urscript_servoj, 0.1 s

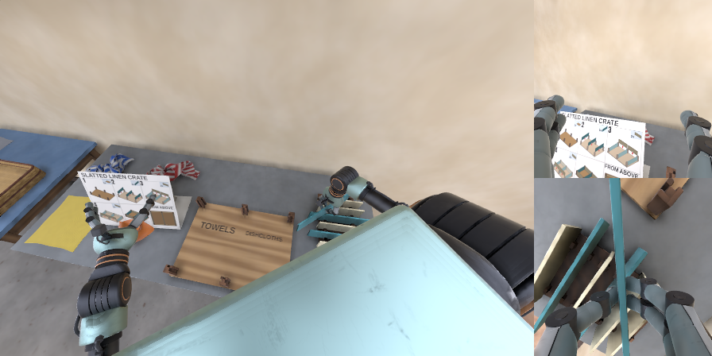R joints -22 44 107 40 -81 7, 319 -418 170, 1 -1 -100, 100 10 1, 1, tips 0 -10 144, 12 8 146, -12 8 146. L joints -25 15 128 1 -15 92, 509 250 434, 99 -11 -5, -11 -98 -17, 126, tips 0 75 145, 12 -74 147, -12 -74 147. Torso joints 931. Base. Head -25 55. Camera 116 -31 903, 52 -24 -82, -42 -91 0
servoj([-0.3812, 0.7706, 1.8724, 0.7036, -1.4082, 0.1136]) # right
rq_move(252) # right
set_thumb([0.000, -0.010, 0.144]) # right
set_index([0.012, 0.008, 0.146]) # right
set_middle([-0.012, 0.008, 0.146]) # right
servoj([-0.4426, 0.2551, 2.2418, 0.0234, -0.2605, 1.6103]) # left
rq_move(0) # left
set_thumb([0.000, 0.075, 0.145]) # left
set_index([0.012, -0.074, 0.147]) # left
set_middle([-0.012, -0.074, 0.147]) # left
set_torso([0.931])
set_base([0.000, 0.000, 0.0000])
set_head([-0.4368, 0.9582])

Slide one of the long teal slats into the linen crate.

servoj([-0.3888, 0.6701, 1.9440, 0.6109, -1.4842, -0.0177]) # right
rq_move(255) # right
set_thumb([0.000, 0.016, 0.128]) # right
set_index([0.012, -0.013, 0.134]) # right
set_middle([-0.012, -0.013, 0.134]) # right
servoj([-0.4426, 0.2565, 2.2414, 0.0225, -0.2599, 1.6125]) # left
set_base([0.000, 0.000, 0.0003])
set_head([-0.4339, 0.9582])
